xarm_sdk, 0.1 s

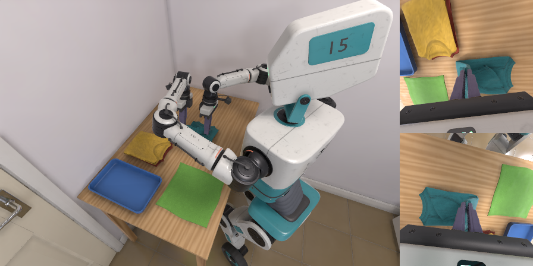R 401 72 914, -8 14 -99, -46 87 16, 7. L 523 137 913, -7 15 -99, 46 -87 -17, 7. Base. Camera -118 544 1662, 52 -43 -74, -64 -77 -1
right.set_servo_cartesian([400.9, 72.0, 914.5, 170.6, -0.1, -152.3])
right.set_gripper_position(47)
left.set_servo_cartesian([522.8, 137.1, 912.6, -170.3, -0.2, 27.5])
left.set_gripper_position(49)
base.move(0.0, 0.0, 0.0)

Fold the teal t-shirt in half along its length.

right.set_servo_cartesian([407.5, 58.9, 900.4, 169.5, -0.2, -152.3])
right.set_gripper_position(44)
left.set_servo_cartesian([529.3, 124.4, 898.7, -169.8, -0.2, 27.5])
left.set_gripper_position(48)
base.move(0.1, 0.0, 0.0)
